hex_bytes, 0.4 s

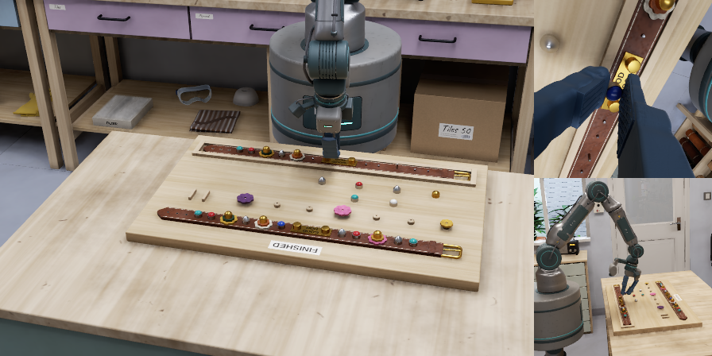R 115 808 1470, 6 95 32, 15 -32 93, 14. Camera 888, -2 51 86, 100 3 0

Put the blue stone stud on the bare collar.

97F8B28C48147B38F9DB9
